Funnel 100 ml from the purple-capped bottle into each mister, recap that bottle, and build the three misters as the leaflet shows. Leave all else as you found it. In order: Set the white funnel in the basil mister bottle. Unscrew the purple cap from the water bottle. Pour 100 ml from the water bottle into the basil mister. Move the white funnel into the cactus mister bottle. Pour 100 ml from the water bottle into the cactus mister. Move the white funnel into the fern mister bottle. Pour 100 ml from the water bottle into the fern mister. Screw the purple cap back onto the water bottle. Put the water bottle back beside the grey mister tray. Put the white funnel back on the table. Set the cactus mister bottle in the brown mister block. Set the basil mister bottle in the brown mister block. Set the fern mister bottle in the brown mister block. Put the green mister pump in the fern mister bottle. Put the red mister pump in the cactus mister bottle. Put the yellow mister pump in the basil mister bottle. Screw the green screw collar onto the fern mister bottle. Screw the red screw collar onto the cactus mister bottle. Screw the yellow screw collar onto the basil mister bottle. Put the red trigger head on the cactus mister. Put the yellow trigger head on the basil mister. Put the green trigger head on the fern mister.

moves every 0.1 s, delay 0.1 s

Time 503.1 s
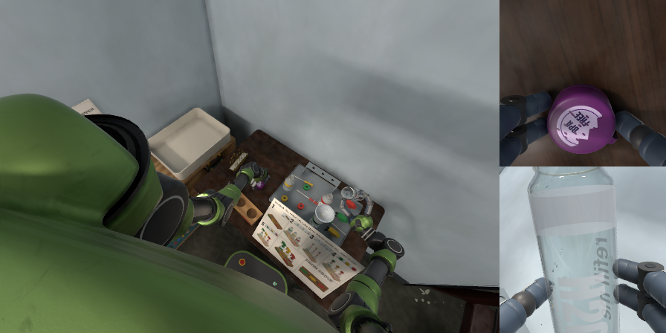C558 R611689330490473596576436490049t500467645i512532646m488532646e567656228 L513757375500600500589500546048t500533645i512467647m488467646e469652302

Lt500500501i500505500m500505500
Lt500494499i500504499
Lt500483495i500511497m500511497
Lt500472490i500518495m500518495
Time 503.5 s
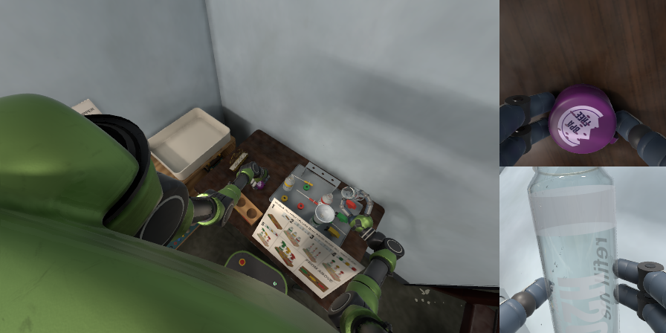C558 R611689330490473596576436490049t500467645i512532646m488532646e567656228 L513757375500600500589500546046t500532646i512469647m488469647e469652302

Lt500472489i500521494m500521494
L500498499t500473490i500523494m500523494
L499491499
L499485499
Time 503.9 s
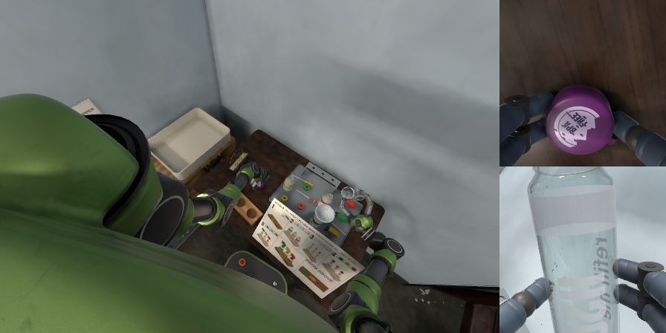C558 R611689330490473596576436490049t500467645i512532646m488532646e567656228 L513757375500600500589500546043t500529644i512469646m488469647e469652301

L499479499m500523493
L500478499
L499483499
hold
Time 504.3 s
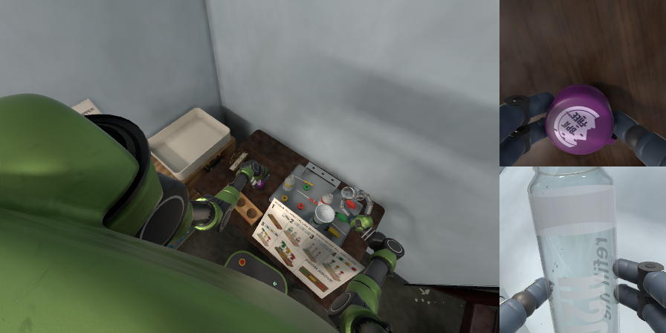C558 R611689330490473596576436490049t500467645i512532646m488532646e567656228 L513751375500600500589500546043t500529644i512469646m488469646e467653298

hold
L500498499
hold
hold
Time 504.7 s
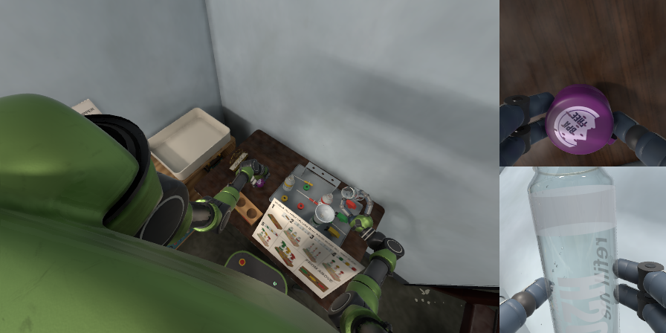C558 R611689330490473596576436490049t500467645i512532646m488532646e567656228 L513750375500600500589500546043t500529644i512469646m488469646e467654297

L499493500502503501500
L500485499504508503500
L503471493510518507500
L506459486516528511500
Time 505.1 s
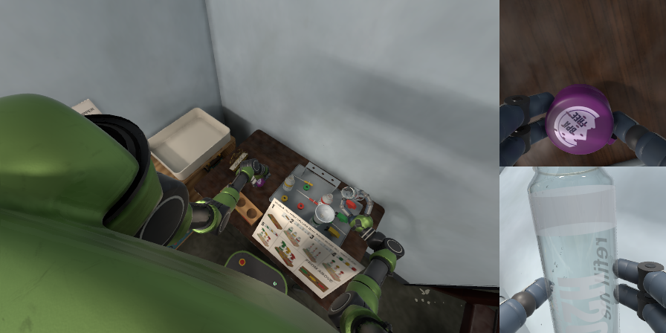C558 R611689330490473596576436490049t500467645i512532646m488532646e567656228 L513747375498600502591501542043t500529644i512469646m488469646e466654295

L510453480521536514500
L513451478524541515500
L517453478525543515500
L520456480525544515500
